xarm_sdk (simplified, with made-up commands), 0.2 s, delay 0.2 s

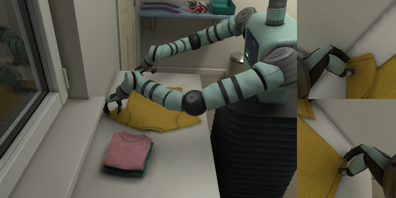R 606 -130 825, 0 0 -100, 100 0 0, 32, tips 13 17 104, 18 62 105, 4 62 105. L 681 105 824, 0 0 -100, -100 0 0, 32, tips 13 -17 104, 17 -62 105, 4 -62 106. Base. Camera 450 1002 1542, 6 -81 -58, -100 -8 1
right.set_servo_cartesian([605.7, -129.7, 825.2, 179.9, 0.0, 90.0])
right.set_gripper_position(340)
right.move_thumb(12.8, 16.7, 104.2)
right.move_index(17.6, 61.5, 105.4)
right.move_middle(3.7, 61.6, 105.0)
left.set_servo_cartesian([680.9, 105.1, 823.8, 179.8, 0.0, -90.0])
left.set_gripper_position(343)
left.move_thumb(12.8, -16.6, 104.4)
left.move_index(17.4, -61.5, 105.0)
left.move_middle(3.7, -61.8, 105.7)
base.move(0.0, 0.0, 0.0)

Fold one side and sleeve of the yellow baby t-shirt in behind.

right.set_servo_cartesian([605.9, -130.9, 817.9, 179.9, 0.1, 90.0])
right.set_gripper_position(345)
right.move_thumb(12.4, 15.8, 104.4)
right.move_index(17.6, 61.4, 105.5)
right.move_middle(3.7, 61.5, 105.0)
left.set_servo_cartesian([681.7, 104.6, 816.5, 179.8, 0.1, -90.0])
left.set_gripper_position(345)
left.move_thumb(12.9, -16.4, 104.3)
left.move_index(17.4, -61.9, 104.8)
left.move_middle(3.7, -61.7, 105.7)
base.move(-0.1, 0.2, 0.0)
